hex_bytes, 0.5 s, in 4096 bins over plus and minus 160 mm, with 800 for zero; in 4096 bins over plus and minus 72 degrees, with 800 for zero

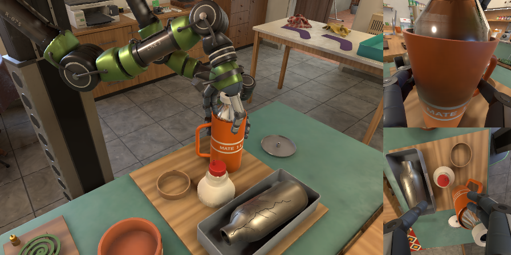R 74 388 569, -1 100 1, -54 -1 84, 75, tips 0 -47 145, 12 46 147, -12 46 147. L 106 517 683, -5 19 -98, -100 0 5, 96, tips 0 55 145, 12 -58 146, -12 -58 146. Base. Camera 1520, -1 59 81, 100 1 0

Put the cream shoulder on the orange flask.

8477B5BF78087FF86B6608008008008008008008008008008007FF7FB8008008005BB800800800800800800800800800800800800
